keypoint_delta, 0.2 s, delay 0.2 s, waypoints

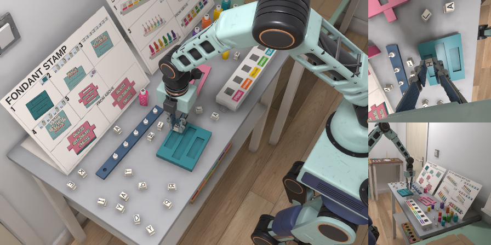R -20 1090 698, 0 100 0, 90 0 -44, 18. Base. Camera 1156, 0 84 54, 100 0 0

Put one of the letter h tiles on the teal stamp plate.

R501507501503499496493499500 B499500500
